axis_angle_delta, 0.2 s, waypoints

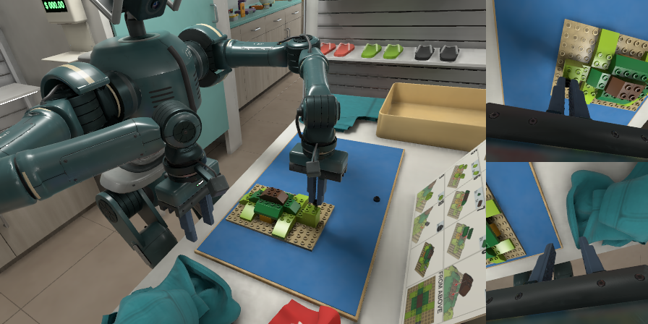R 351 -252 142, 1 0 -100, -6 -100 0, 38. L 496 -23 89, 0 0 -100, -100 1 0, 8. Base. Camera 668 -559 543, -47 70 -53, 86 51 -9

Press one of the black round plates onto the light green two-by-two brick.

right position: 0.0 0.0 0.0
left position: 0.1 0.1 -0.2; gripper: 0.0
base: 0.0 0.0 0.0
